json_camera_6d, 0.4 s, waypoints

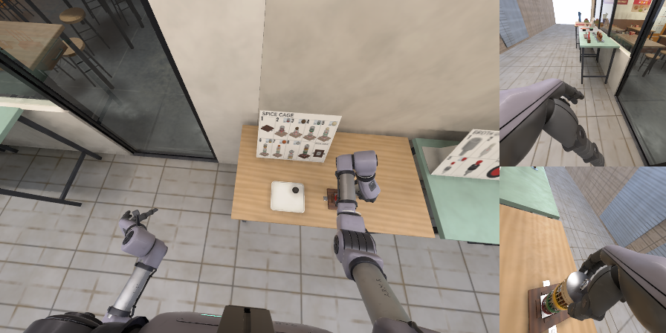R 506 114 795, -1 36 93, 66 70 -27, 55, tips 15 10 124, 24 80 125, 5 79 125, -12 42 57, -28 40 51. L -466 199 742, -1 -24 97, 98 -17 -3, 96, tips 15 12 123, 26 -105 124, 5 -106 125, -16 -106 122, -40 -102 103. Base. Camera 992, 0 -36 -93
{"right": {"position": [0.506, 0.114, 0.795], "rotation": [0.754, -0.612, 0.239, 0.657, 0.705, -0.267], "gripper": 0.055, "thumb": [0.015, 0.010, 0.124], "index": [0.024, 0.080, 0.125], "middle": [0.005, 0.079, 0.125], "ring": [-0.012, 0.042, 0.057], "little": [-0.028, 0.040, 0.051]}, "left": {"position": [-0.466, 0.199, 0.742], "rotation": [-0.178, -0.955, -0.238, 0.984, -0.175, -0.035], "gripper": 0.096, "thumb": [0.015, 0.012, 0.123], "index": [0.026, -0.105, 0.124], "middle": [0.005, -0.106, 0.125], "ring": [-0.016, -0.106, 0.122], "little": [-0.040, -0.102, 0.103]}, "base": [0.000, 0.000, 0.000]}

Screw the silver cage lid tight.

{"right": {"position": [0.506, 0.114, 0.795], "rotation": [-0.039, -0.932, 0.360, 0.999, -0.036, 0.016], "gripper": 0.064, "thumb": [0.015, 0.007, 0.124], "index": [0.025, 0.086, 0.125], "middle": [0.005, 0.086, 0.125], "ring": [-0.012, 0.040, 0.064], "little": [-0.027, 0.038, 0.058]}, "left": {"position": [-0.466, 0.199, 0.742], "rotation": [-0.178, -0.955, -0.238, 0.984, -0.175, -0.035], "gripper": 0.096, "thumb": [0.015, 0.012, 0.123], "index": [0.026, -0.105, 0.124], "middle": [0.005, -0.106, 0.125], "ring": [-0.016, -0.106, 0.122], "little": [-0.040, -0.102, 0.103]}, "base": [0.000, 0.000, 0.000]}
